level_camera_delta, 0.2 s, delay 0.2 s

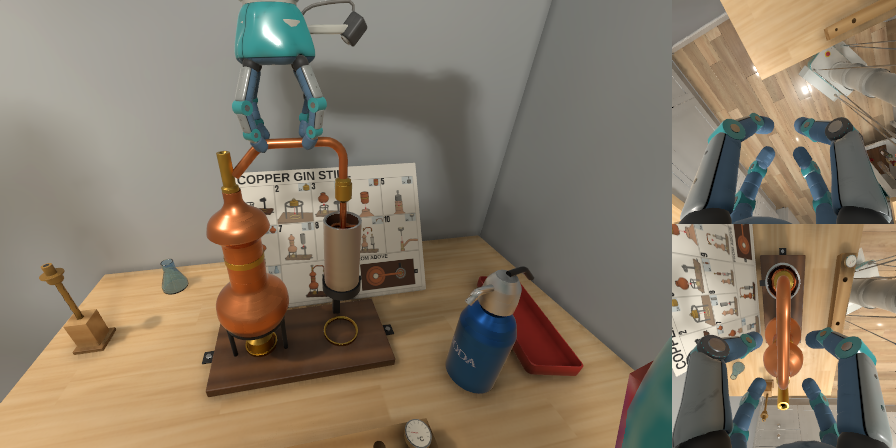R -63 78 352, 2 100 0, -57 1 -82, 60, tips 0 -36 123, 37 0 123, 0 37 123, -36 0 123. L -383 -28 15, -1 100 0, 86 1 51, 32, tips 0 23 123, 22 0 123, 0 -23 123, -23 0 123. Base. Head -40 30. Camera 472, 0 50 86, 100 0 0

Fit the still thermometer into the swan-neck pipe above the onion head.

R504459486500500500501t500500500i500500500m500500500r500500500 L500500500500500500501t500500500i500500500m500500500r500500500 B500500500
